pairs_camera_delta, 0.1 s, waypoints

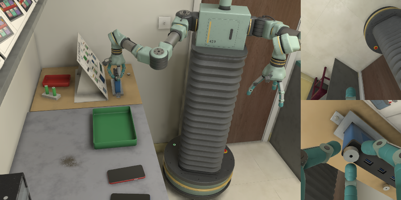R -191 -135 1689, -4 84 54, -31 -53 79, 32, tips 0 -24 146, 21 12 146, -21 12 146. L 526 -25 1303, -3 84 55, -99 -11 11, 142, tips 0 82 147, 71 -41 147, -71 -41 147. Base. Camera 929, 3 -84 -54

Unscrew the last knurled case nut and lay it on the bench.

R: position x=+0 y=-1 z=-1 rotation rx=+0.0 ry=+0.0 rz=+0.0 grip=-10 thumb thumb_x=+0 thumb_y=+7 thumb_z=+0 index index_x=-5 index_y=-3 index_z=+0 middle middle_x=+5 middle_y=-3 middle_z=+0 | L: position x=-1 y=+0 z=+0 rotation rx=-0.1 ry=+0.0 rz=+0.0 | base forward=+0 left=+0 turn_left=+0.0
